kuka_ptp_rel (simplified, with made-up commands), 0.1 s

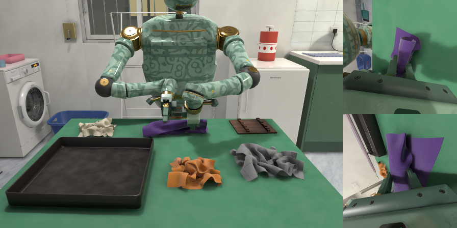R joints 60 21 -101 125 37 -131 54, 423 -43 41, 84 2 -55, -55 -2 -84, 40. L joints 73 16 -77 76 142 -133 22, 422 72 33, -55 -1 -84, 84 2 -55, 15. Torso joints 282. Base. Camera 1461 57 479, -93 -7 -36, -7 100 -1

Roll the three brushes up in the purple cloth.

R: GRIP(30.3)
L: PTP_REL {A1 -0.02, A2 0.18, A3 0.02, A4 0.13, A5 0.04, A6 0.02, A7 -0.01}
L: GRIP(30.2)
